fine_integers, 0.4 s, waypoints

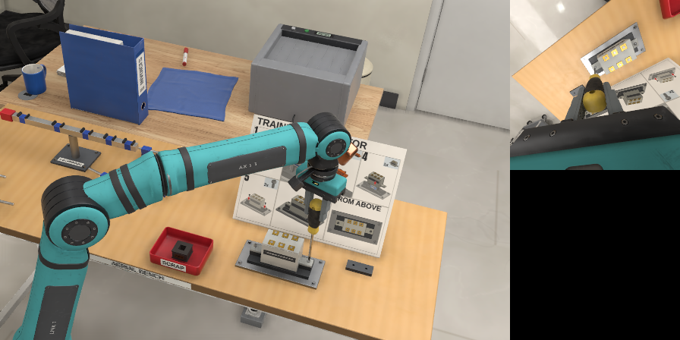R 558 -501 215, 0 -1 -100, 20 98 -1, 31. Camera -531 -771 1230, 72 29 -63, 41 -91 6
55811,-50084,21512,3214,31251,-104,3094

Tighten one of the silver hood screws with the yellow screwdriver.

55814,-50244,21453,-13295,28428,-103,2165
